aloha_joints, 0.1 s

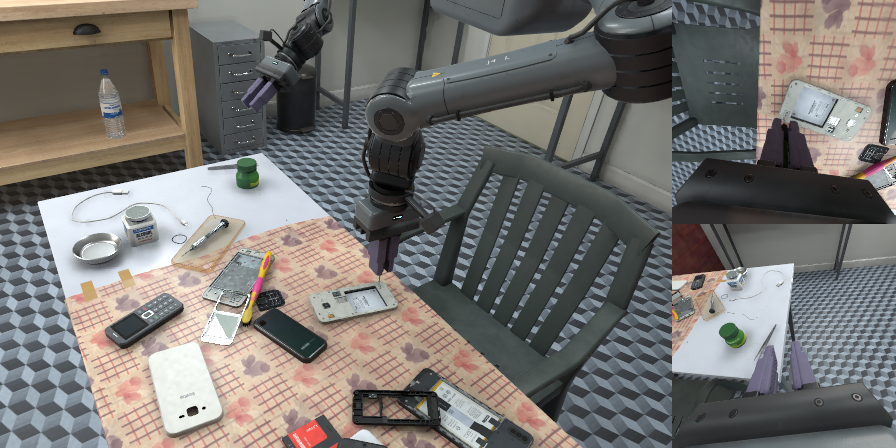R joints 56 77 -106 126 16 -31 -111, 455 -264 120, 77 28 -57, 35 -94 0, 22. L joints 77 57 -104 106 -67 -14 51, 409 314 49, 0 0 -100, 100 7 0, 10. Torso joints 409. Base. Camera 782 882 579, -37 -74 -56, -91 41 5
[1.336, 1.000, -1.815, 1.856, -1.175, -0.243, 0.890, 0.11, 0.974, 1.352, -1.850, 2.199, 0.274, -0.540, -1.935, 0.23, 0.409, 0.000, 0.000, 0.000]

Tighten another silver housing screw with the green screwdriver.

[1.363, 0.997, -1.871, 1.864, -1.140, -0.240, 0.374, 0.00, 0.975, 1.357, -1.850, 2.204, 0.271, -0.539, -1.934, 0.23, 0.408, 0.000, 0.000, 0.000]
